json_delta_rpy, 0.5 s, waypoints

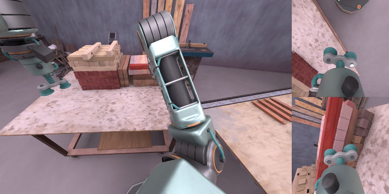R 518 -669 969, 50 -77 -40, -65 -3 -76, 40. L 483 -52 1154, 0 0 -100, 0 100 0, 40. Camera 108 -62 1340, 51 -55 -66, -73 -68 0

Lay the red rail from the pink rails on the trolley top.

{"right": {"position": {"x": 12.7, "y": 39.4, "z": 5.6}, "rotation": {"roll": -40.4, "pitch": 27.4, "yaw": 8.7}}, "left": {"position": {"x": -0.2, "y": -0.1, "z": -0.2}}}
